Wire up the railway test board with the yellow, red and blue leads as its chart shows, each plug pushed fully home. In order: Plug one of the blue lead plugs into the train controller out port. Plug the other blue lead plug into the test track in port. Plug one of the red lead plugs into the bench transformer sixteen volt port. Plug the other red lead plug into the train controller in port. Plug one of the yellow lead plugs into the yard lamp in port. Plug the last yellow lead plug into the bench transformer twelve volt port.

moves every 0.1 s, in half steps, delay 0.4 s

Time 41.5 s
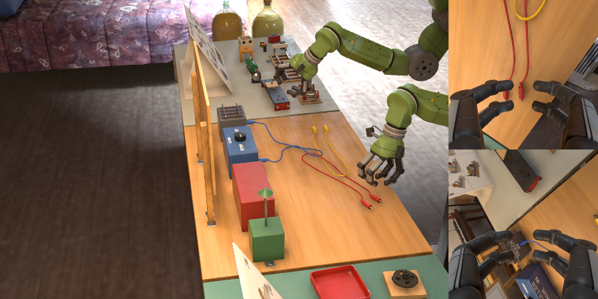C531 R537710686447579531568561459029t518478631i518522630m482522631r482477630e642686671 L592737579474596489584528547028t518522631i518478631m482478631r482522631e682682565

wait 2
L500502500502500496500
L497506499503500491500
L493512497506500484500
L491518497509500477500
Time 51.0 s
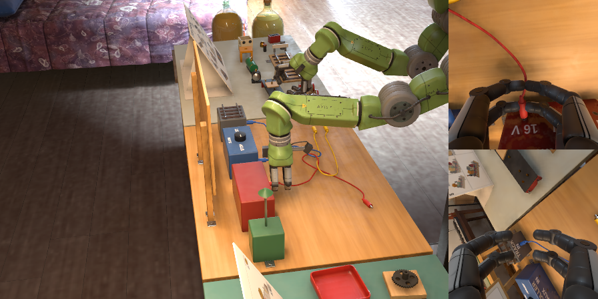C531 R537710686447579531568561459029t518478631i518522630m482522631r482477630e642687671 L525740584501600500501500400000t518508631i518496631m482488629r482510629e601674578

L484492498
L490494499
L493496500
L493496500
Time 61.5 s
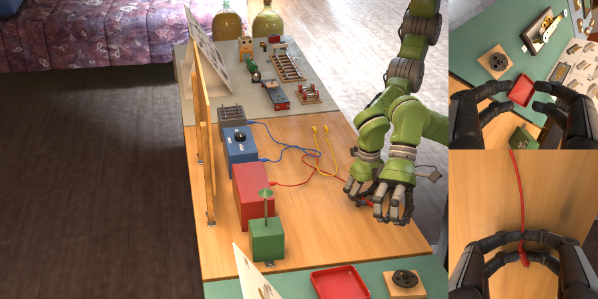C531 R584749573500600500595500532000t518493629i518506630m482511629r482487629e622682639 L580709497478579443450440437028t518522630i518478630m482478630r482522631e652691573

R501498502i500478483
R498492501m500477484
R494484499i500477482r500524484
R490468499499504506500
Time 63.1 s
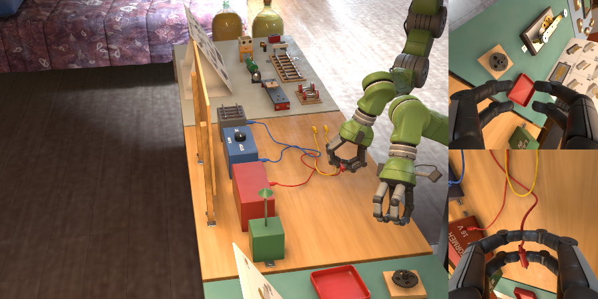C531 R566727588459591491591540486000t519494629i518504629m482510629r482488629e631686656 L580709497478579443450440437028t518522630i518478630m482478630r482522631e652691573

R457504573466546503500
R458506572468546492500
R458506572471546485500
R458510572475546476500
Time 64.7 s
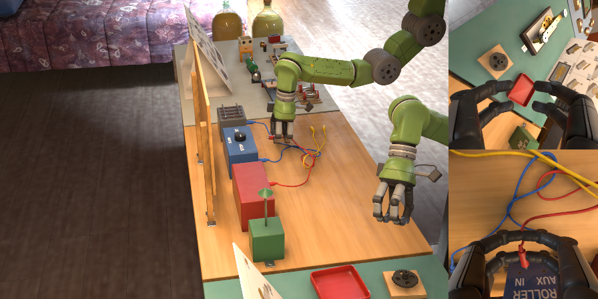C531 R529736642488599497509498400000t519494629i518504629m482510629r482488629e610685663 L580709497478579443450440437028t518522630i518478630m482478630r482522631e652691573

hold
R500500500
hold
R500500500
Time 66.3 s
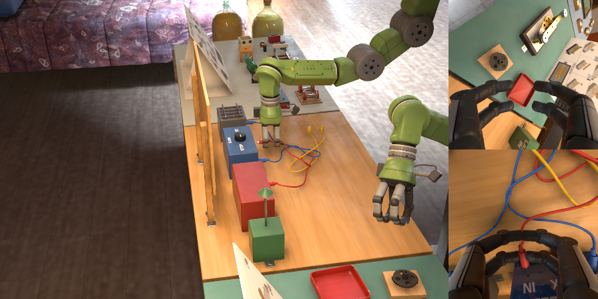C531 R522741644500600500498500400000t519494629i518504629m482510629r482488629e597680661 L580709497478579443450440437028t518522630i518478630m482478630r482522631e652691573

R488498500
R490498499
R490496499
R488494500
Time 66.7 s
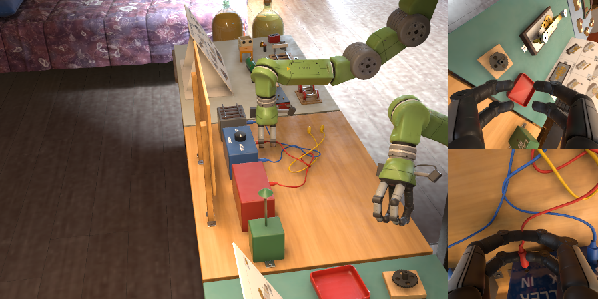C531 R518740643500600500496500400000t519494629i518504629m482510629r482488629e594678661 L580709497478579443450440437028t518522630i518478630m482478630r482522631e652691573

R486492500
R482492498
R480492499
R480492499t499515489
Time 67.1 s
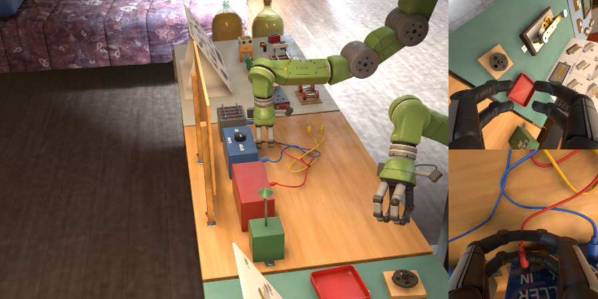C531 R517741643500600500496500400000t519494629i518504629m482510628r482488629e592677660 L580709497478579443450440437028t518522630i518478630m482478630r482522631e652691573

R484494501
R489494502
R494496502
hold
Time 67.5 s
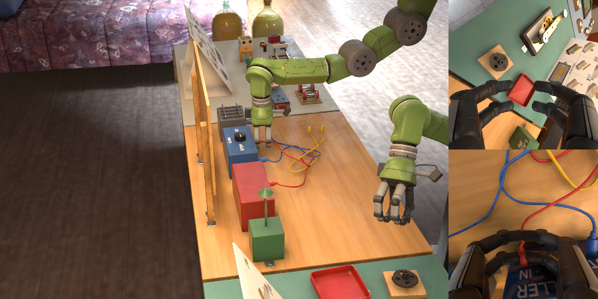C531 R515740642501600500496500400000t519494629i518504629m482510629r482488629e590675660 L580709497478579443450440437028t518522630i518478630m482478630r482522631e652691573

R494496502
hold
hold
R498498501
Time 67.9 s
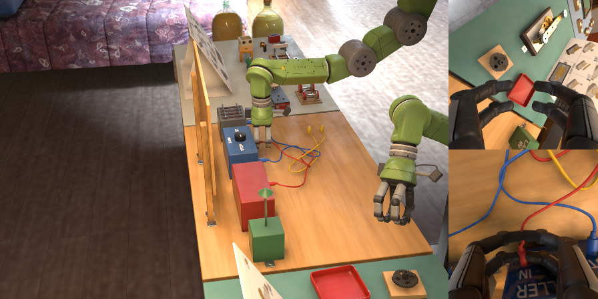C531 R515740642500600500496500400000t518494629i518504629m482510629r482488629e590676660 L581709497478579443450440437028t518522630i518478630m482478630r482522631e652691573

R501500502
R504500502
R504500502
R504502502
hold
R504500502
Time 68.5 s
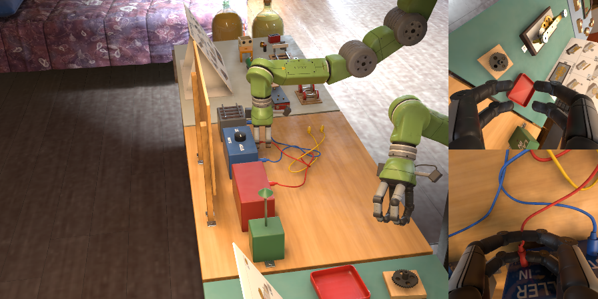C531 R515740642500600500496500400000t518494629i518504629m482510629r482488629e590676660 L580709497478579443450440437028t518522630i518478630m482478630r482522631e652691573

hold
Ri500477482r500524484
Rt501508494i500486489m500485490r500517490
Rt500494501i500503498m500499498r500503498
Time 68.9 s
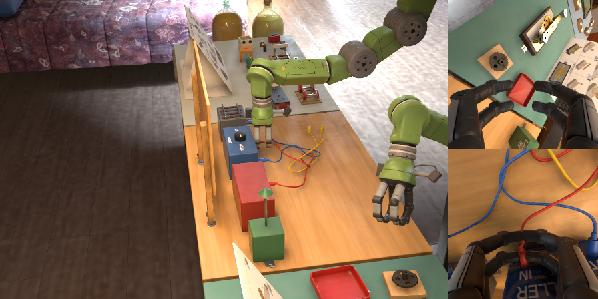C531 R515740643500600500496500400000t518494629i518504629m482510629r482488629e591676660 L580709497478579443450440437028t518522630i518478630m482478630r482522631e652691573

Rt500485502i500516501m500511501r500492501
Rt500483503i500519502m500512502r500490502
Rt500487502i500518502m500512502r500489502
Rt500496500i500508501m500505501r500495501
Rt500500499i500501500m500501500r500499500
Rm500499500
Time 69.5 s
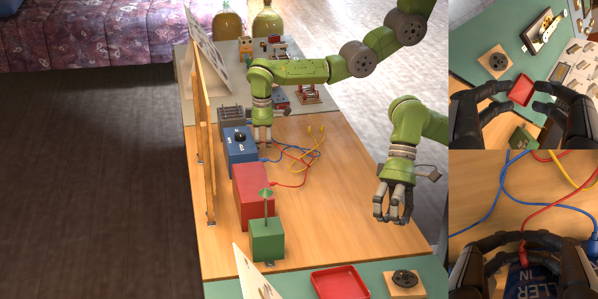C531 R515740643500600500496500400004t518488630i518509629m482513629r482486629e591676660 L580709497478579443450440437028t518522630i518478630m482478630r482522631e652691573

Rt500501500
Ri500499500
hold
hold
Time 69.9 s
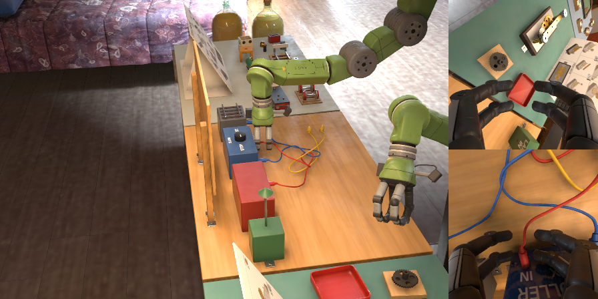C531 R516741643500600500496500400030t518477631i518523630m482523630r482478631e591676660 L580709497478579443450440437028t518522630i518478630m482478630r482522631e652691573

hold
R505490504 L494498506501502502500
R507480507 L485498514502504503500
R509464518 L471498526505508504500
R512450530501502502500 L458498539505512504500
R520440549504500507500 L446496556506514506500
R526438569508500512500 L440496570507516507500
R532444586511500517500 L439498582508518509500
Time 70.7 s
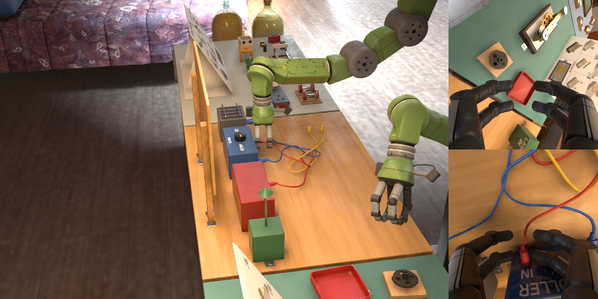C531 R516739643500600500496500400028t518478631i518522630m482522630r482478631e592676660 L579709498476579443450440438028t518522630i518478630m482478630r482522631e652691573

R535454594515500519500 L442500587508518509500
R537464598517500522500 L445502592507518507500
R537472602518502524500 L449504595507520507500
R538478604519502526500 L455506596507520507500
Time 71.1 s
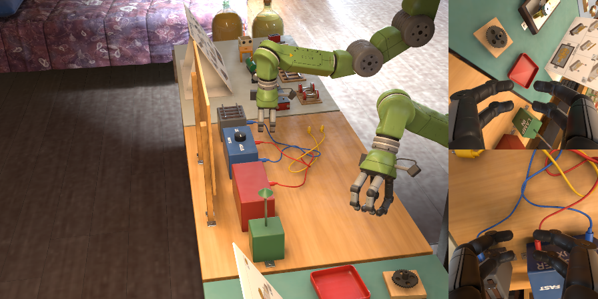C531 R519727653494600502496502400028t518478631i518522630m482522630r482478631e598677664 L567709509469580449446441440028t518522630i518478630m482478630r482522631e650691572

R540480603519500526500 L459506598507518507500
R543484603519500526500 L464508599505518508500
R545488602520502523500 L468508602505520508500
R547490603522502524500 L471510602504520507500
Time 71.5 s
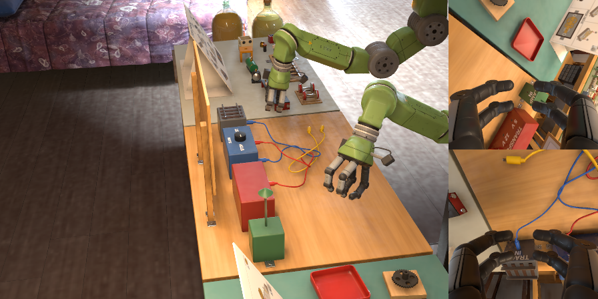C531 R526719673478597512494511401028t518478631i518522630m482522630r482478631e613682670 L555709528458581458442441444028t518522630i518478630m482478630r482522631e649691572

R549492602524502523500 L474510603506520506500
R551492598524504518500 L478510602505520504500
R556492597526506511500 L481510603505520504500
R561492594526508500500 L485512605504522502500
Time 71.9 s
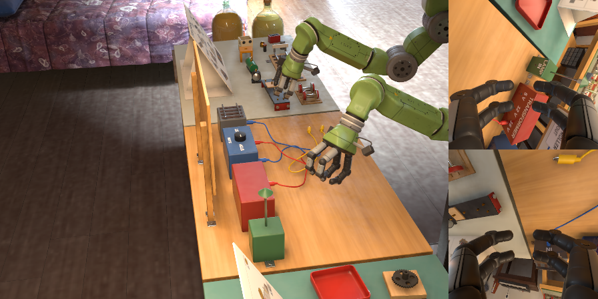C531 R532716692463590522492521402028t518478631i518522630m482522630r482478631e629687672 L548711546451580465439440449028t518522630i518478630m482478630r482522631e650691573

R564490592524508489500e521490489 L489514605503522501500
R566490588520510480500e508488495 L491512604503520501500e482506512
R568490580515512476500 L494514604502520499500
R562494567511510474500 L496516605502522496500
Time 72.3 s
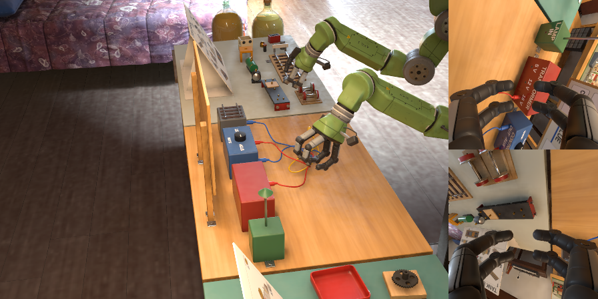C531 R543714715451579538486536408028t518478631i518522630m482522630r482478631e643690671 L541713571443579476433439457028t518522630i518478630m482478630r482522631e648691574

R553492552509510477500 L501514604503522493500
R539494534506508484500 L506516605502520492500
R525494520503504491500 L511516605501520490500
R513498508501502494500 L514518603500520488500
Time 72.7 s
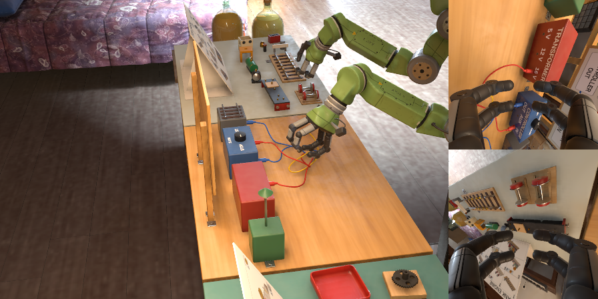C531 R557712734463577551486550415028t518478631i518522630m482522630r482478631e646688669 L539716593440579485428439467028t518522630i518478630m482478630r482522631e645692577

L517518601501520487500
R502498499 L522520600501518487500
L528522599501518487500
L534522597502518484500
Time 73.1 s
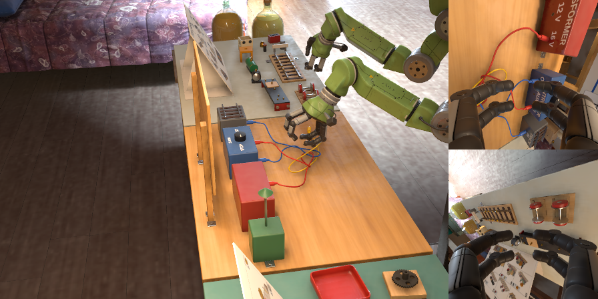C531 R565711742474579556488555418028t518478631i518522630m482522630r482478631e644687669 L540720616443582493421443478028t518522630i518478630m482478630r482522631e639690582

L540524595502518484500
L549526590502518484500
L555528586502518484500
L562528577502518484500
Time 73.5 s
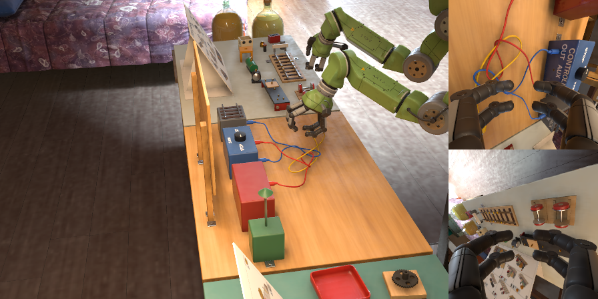C531 R566711743476579557488555418028t518478631i518522630m482522630r482478631e643687670 L544725637450587500414451489028t518522630i518478630m482478630r482522631e633688590

L567530566502518484500
L563528550505516485500
L555522534504514488500
L539514520503510491500
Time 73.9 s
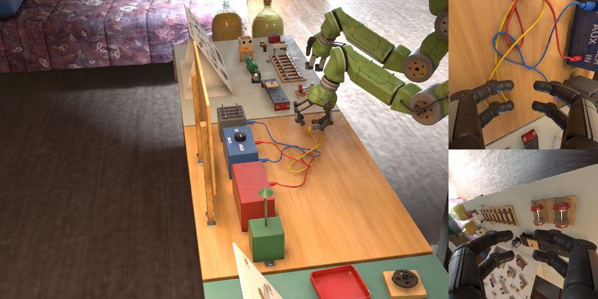C531 R566711743476579557488555418028t518478631i518522630m482522630r482478631e643687670 L553730657461592506408461500028t518522630i518478630m482478630r482522631e630686598

L525508510501506494500
L514504503
hold
hold
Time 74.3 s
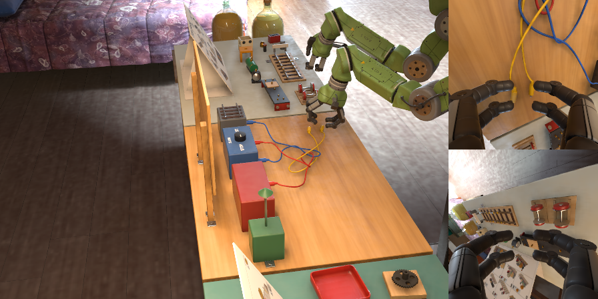C531 R566711743476579557488555418028t518478631i518522630m482522630r482478631e644687670 L566736668471595511405470510028t518522630i518478630m482478630r482522631e632685601

hold
hold
L501498497
R502498496 L501500494
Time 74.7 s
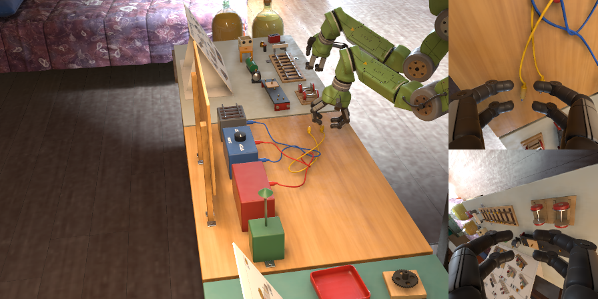C531 R566711743476579557488555418028t518478631i518522630m482522630r482478631e643687670 L569738670473596512405472512028t518522630i518478630m482478630r482522631e632685601

R504498495
hold
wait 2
L500500500498500494500
L498504501496500491500
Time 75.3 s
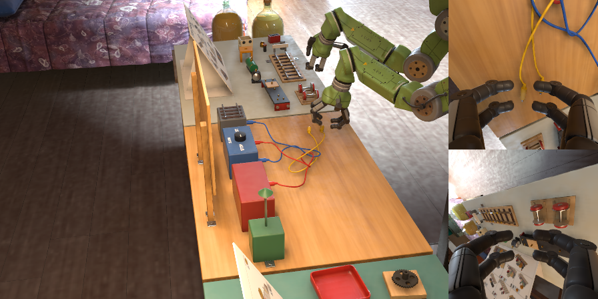C531 R566711742476579557488555418028t518478631i518522630m482522630r482478631e644687670 L569738670473596512405472512028t518522630i518478630m482478630r482522631e632685601

L495510503492500484500
L493518504489500476500
L492524505489500472500
L495528503488500474500
R502498499 L497524502491500479500
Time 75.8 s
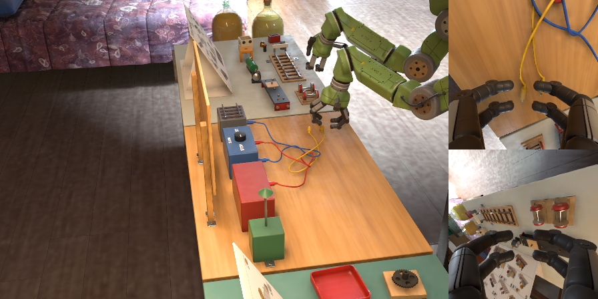C531 R566711742476579557488555418028t518478631i518522630m482522630r482478631e644687669 L569738670477597511404476513028t518522630i518478630m482478630r482522631e631684602

L500516500494500487500
L507510496
L513506494
L514506496
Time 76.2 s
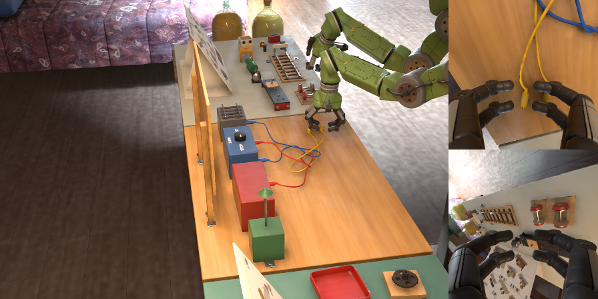C531 R566711742476579557488555418028t518478631i518522630m482522630r482478631e644687669 L568743671492600504401492514028t518522630i518478630m482478630r482522631e622678610

L512506497
L508508497
L506506498
L503504498
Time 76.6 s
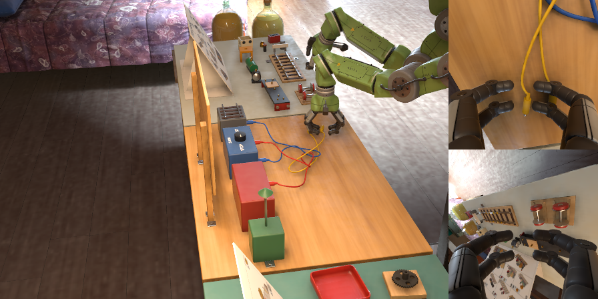C531 R566711742476579557488555418028t518478631i518522630m482522630r482478631e644687669 L569747670500600500401500514028t518522630i518478630m482478630r482522631e619676613

L503502498
hold
hold
Lt500496500i500504500m500504500r500495500
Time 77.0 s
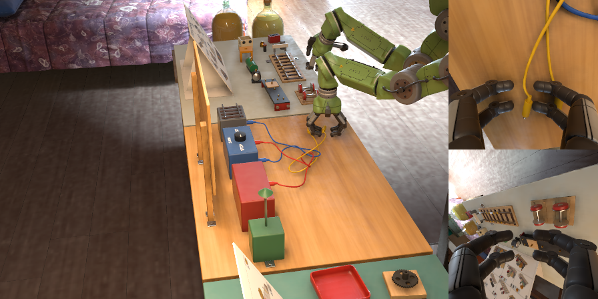C531 R566711742476579557488555418028t518478631i518522630m482522630r482478631e644687669 L570748670500600500401500514028t518522630i518478630m482478630r482522630e620677612

hold
Lt500496500i500504500m500504500
Lt500497501i500504501m500504501r500496501
Li500504501m500504501r500496501
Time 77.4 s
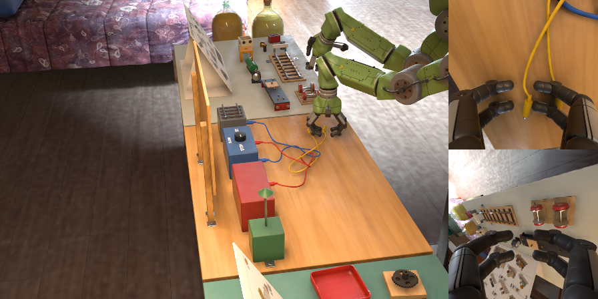C531 R566711742476579557488555418028t518478631i518522630m482522630r482478631e644687669 L570748670500600500401500514028t518522630i518478630m482478630r482522630e620677612

Lt500497500i500505500m500505500r500496500
Lt500497500i500505500m500505500r500495500
Lt500496500i500505500m500505500r500495500
Lt500496500i500505500m500499500r500501500
